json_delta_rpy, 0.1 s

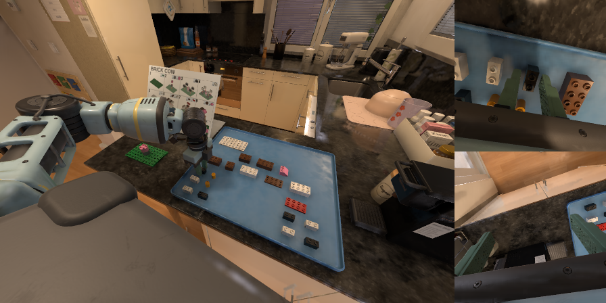R 289 -286 1168, 0 0 -100, 0 100 0, 110. L 436 317 934, 0 1 -100, 100 6 0, 28. Base. Head 30 43. Camera 151 41 1384, 64 36 -68, 49 -87 0

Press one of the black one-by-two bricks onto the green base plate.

{"left": {"grip": 0.07}}
